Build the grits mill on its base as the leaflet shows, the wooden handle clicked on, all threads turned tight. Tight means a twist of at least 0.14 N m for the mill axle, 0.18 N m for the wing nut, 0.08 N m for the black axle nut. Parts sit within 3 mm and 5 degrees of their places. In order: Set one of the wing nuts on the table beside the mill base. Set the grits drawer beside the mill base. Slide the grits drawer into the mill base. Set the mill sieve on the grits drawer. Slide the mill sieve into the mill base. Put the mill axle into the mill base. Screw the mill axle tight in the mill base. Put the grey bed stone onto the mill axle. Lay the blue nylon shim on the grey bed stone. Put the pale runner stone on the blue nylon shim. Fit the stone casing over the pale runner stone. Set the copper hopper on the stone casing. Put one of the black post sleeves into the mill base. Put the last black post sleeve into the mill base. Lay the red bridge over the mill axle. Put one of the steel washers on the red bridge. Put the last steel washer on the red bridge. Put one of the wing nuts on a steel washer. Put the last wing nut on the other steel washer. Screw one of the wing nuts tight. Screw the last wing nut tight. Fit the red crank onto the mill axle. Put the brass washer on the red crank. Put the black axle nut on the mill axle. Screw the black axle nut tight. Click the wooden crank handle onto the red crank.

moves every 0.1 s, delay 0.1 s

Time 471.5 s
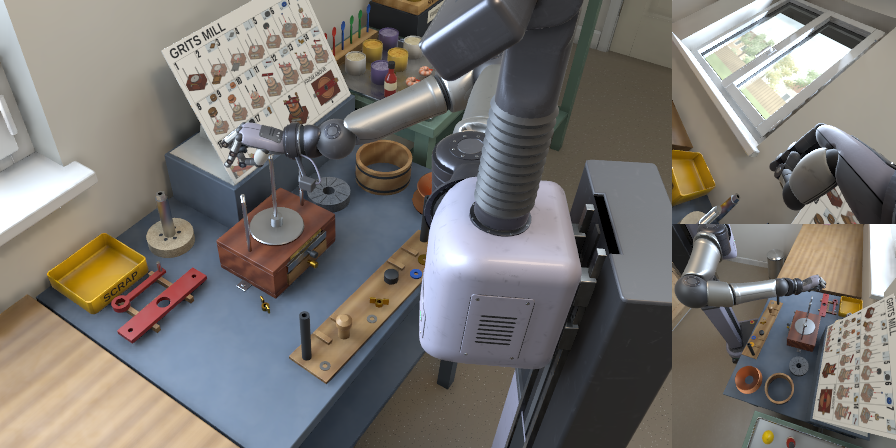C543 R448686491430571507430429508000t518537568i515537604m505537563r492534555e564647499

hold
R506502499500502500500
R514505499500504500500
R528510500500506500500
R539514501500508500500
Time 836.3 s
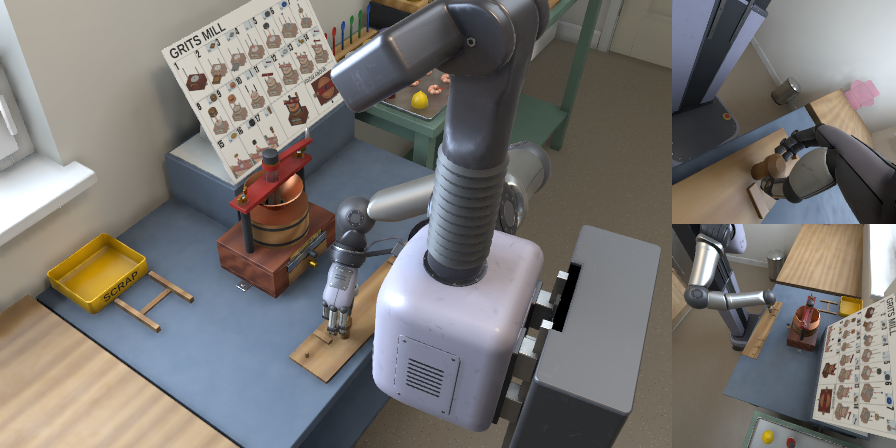C543 R499744447500600500464500407029t512518605i520560605m505560605r492534555e574675472

Rt501500500i500499500m500495500
Rt500502500i500499500m500499500
Rt501509498i500496499m500498499r500500499
Rt501516496i499493498m500495498r500500497
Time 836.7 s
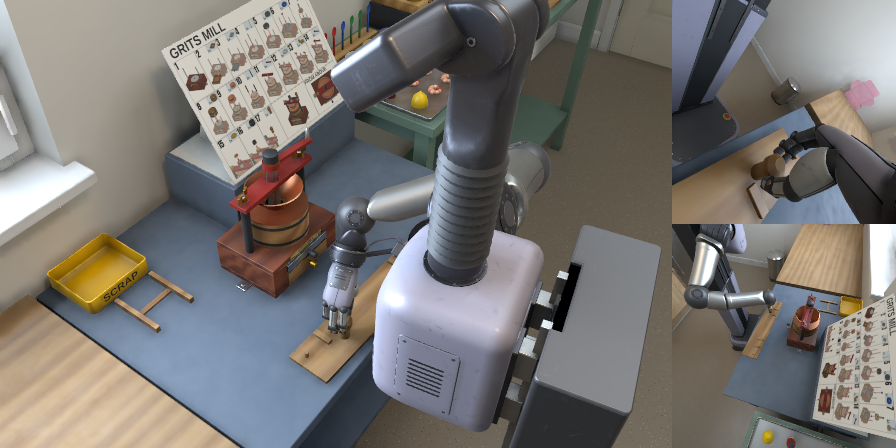C543 R499744447500600500464500407026t513518605i520558606m505556606r492534555e574675472

Rt501519495i499491498m500492497
R499496499i499491497
R499490500i499490497m500491496r500500498
R499485500r500500498
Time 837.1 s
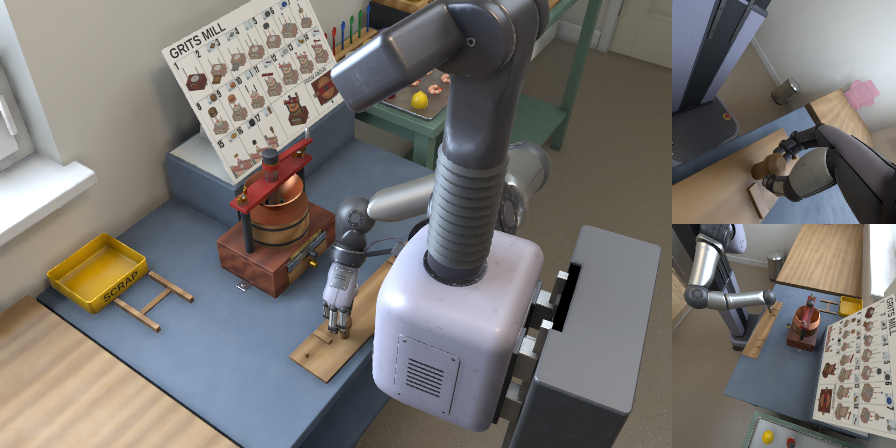C543 R499744447500600500464500407023t512521604i520557606m505557605r492534553e574675472

R499481500t502518495r500500498e502488504
R499483499
Rm499492497r500500498
hold
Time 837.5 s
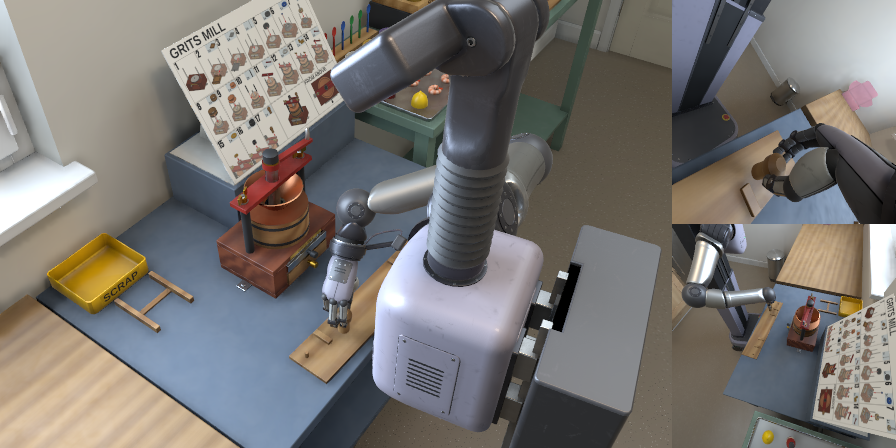C543 R499739447500600500464500407023t512521605i520556605m505556605r492534550e574671473

hold
Rt503518495r500501498
hold
R500498500
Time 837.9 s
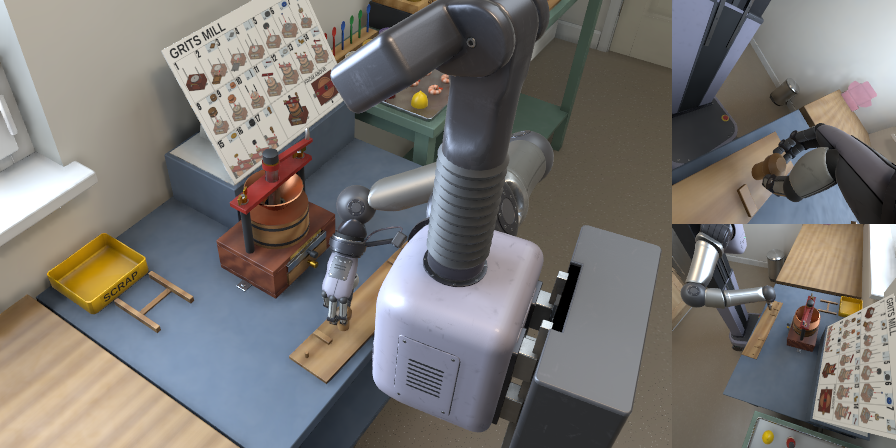C543 R499737447500600500464500407023t512521605i520556605m505556605r492534549e574671474

R499491502
R498482506500501500500t502518495r500501499
R496474517500503500500
R493468530499505500500
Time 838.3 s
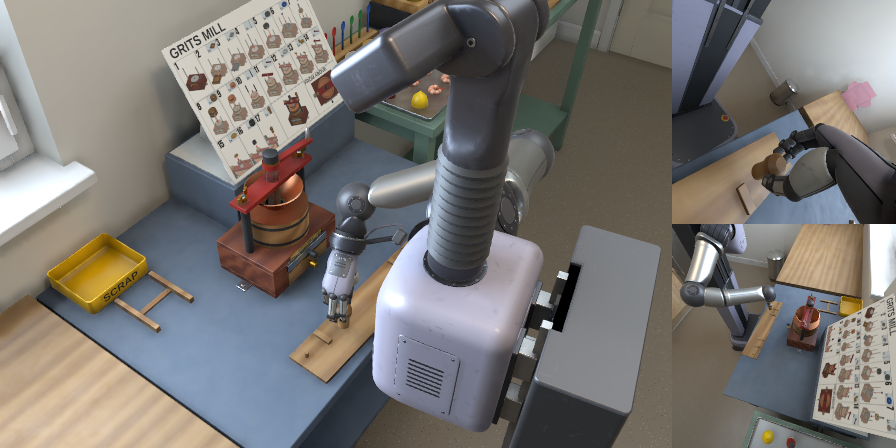C543 R499735448500600500464500407023t513521605i520556605m505556605r492535547e574669474

R490462545499508500500
R488456557499510500500e499498501
R486451564499513500500
R485447569498516500500
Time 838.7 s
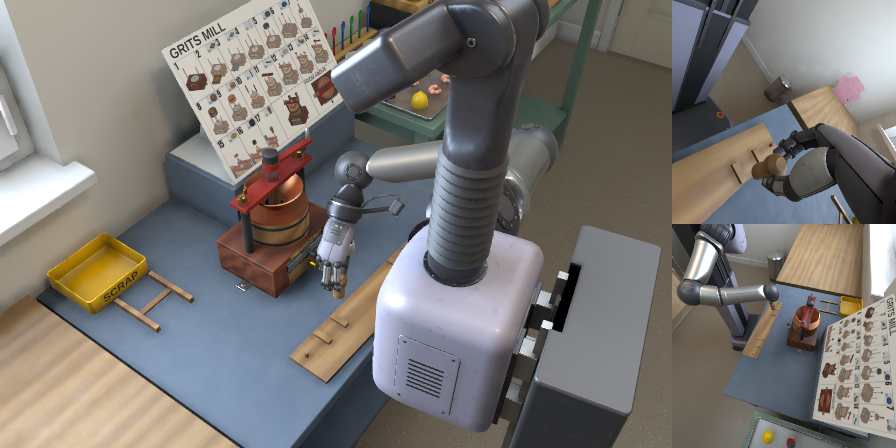C543 R496725459500600499457499410023t513521605i520556605m505556605r492536547e575667474

R485446570498521500500
R485445571497524500500
R485445570498525501500
R485444569498523501500
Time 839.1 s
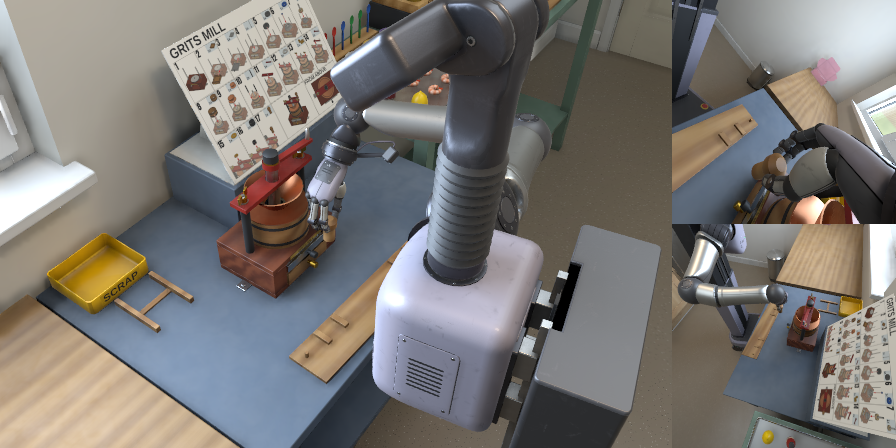C543 R492708481500600497440497420023t513521605i520556605m505556605r492536547e572663477

R484443568499518501500
R485443567499513500500
R485446564
R486450558
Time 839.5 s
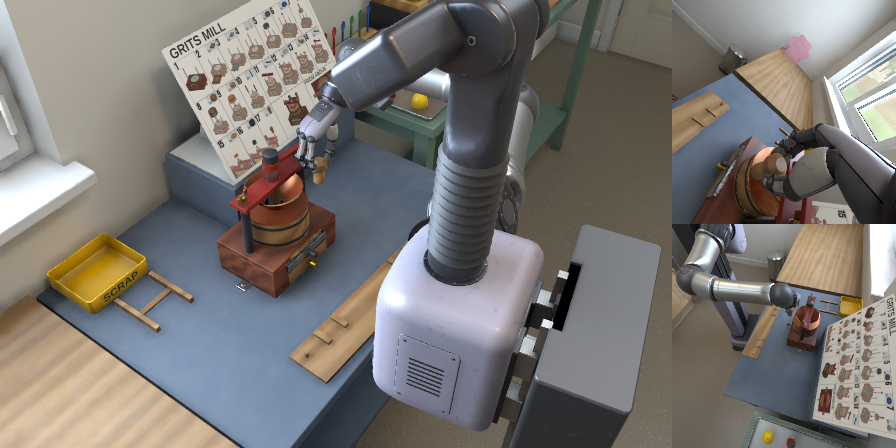C543 R487691503498600494424495435023t513521605i520556605m505556605r492536547e564648482

R487459548
R489470536
R492487523
R496501513
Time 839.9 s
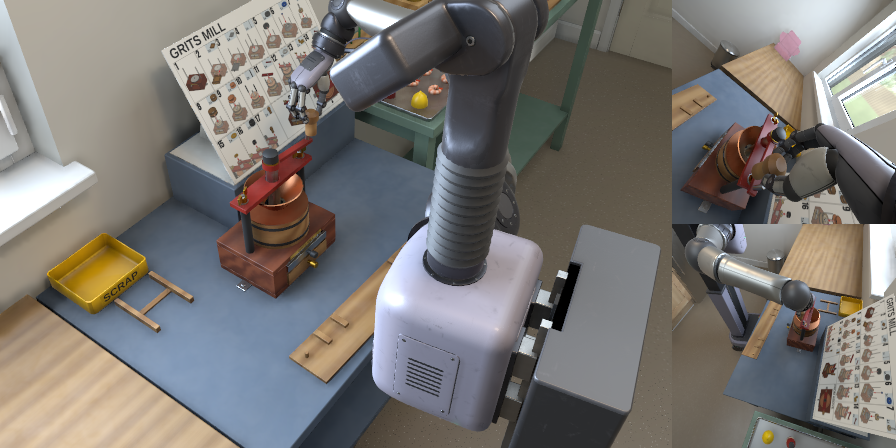C543 R483678520498600494422495437023t513521605i520556605m505556605r492536547e548633483

R499506506
hold
hold
hold
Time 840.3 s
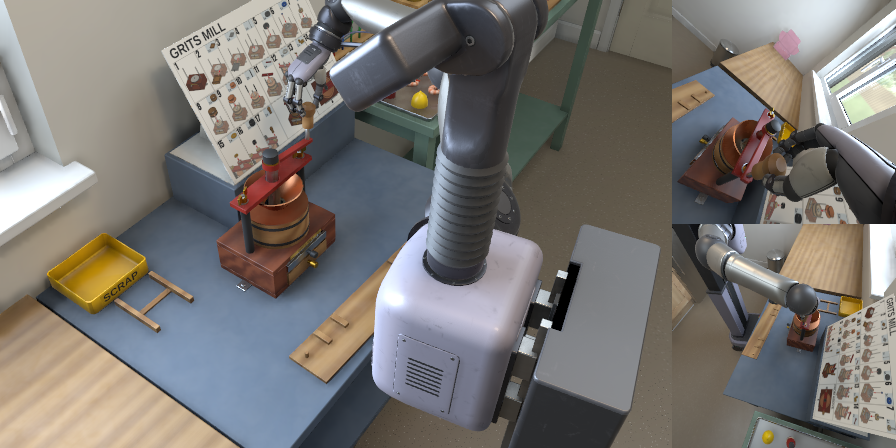C543 R482678524498600495422495437023t513521605i520556605m505556605r492536547e542632483

R500500499
hold
hold
Rt501518495m501492498
hold
